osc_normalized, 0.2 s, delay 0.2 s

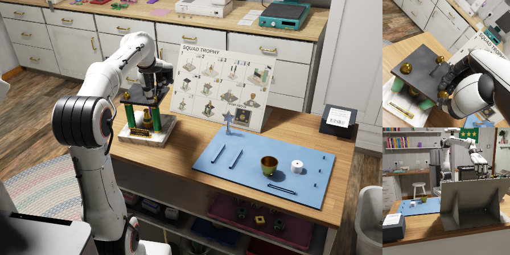R 620 48 975, 0 0 -100, 100 -1 0, 15, tips 21 48 176, 34 85 178, 9 85 178, -14 57 92, -30 56 83. Base. Camera -438 -347 1650, 78 19 -59, 20 -98 -5

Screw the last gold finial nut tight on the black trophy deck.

[0.000, -0.003, 0.006, -0.002, 0.008, -0.237, 1.00, 0.000, 0.022, -0.014, -0.001, -0.014, -0.007, 0.003, -0.010, -0.006, 0.000, -0.001, -0.010, 0.003, 0.000, -0.011, 0.000, 0.000, 0.000]
